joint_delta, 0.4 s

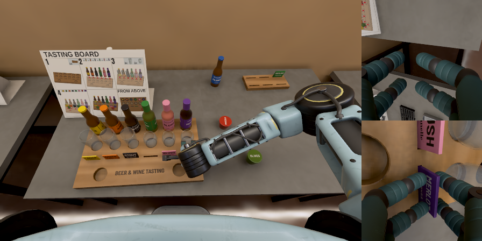R joints 76 20 -119 121 36 -79 113, 346 -29 873, 42 1 -91, 91 6 42, 6, tips 19 -2 129, 19 20 133, -19 20 133, -19 1 125. L joints 67 136 -83 123 105 -51 -16, 274 542 1054, 39 0 -92, -92 0 -39, 12, tips 19 1 128, 19 -27 131, -19 -27 131, -19 0 125. Torso joints 780. Base. Head 0 57. Camera 122 2 1467, 54 0 -84, 0 -100 0

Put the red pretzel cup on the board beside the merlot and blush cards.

R499500499502499499502504t500501500i500505501m500505501r500499501 L500500500500500500500501t499501500i500500500m500500500r500500500 B500500500 E500500
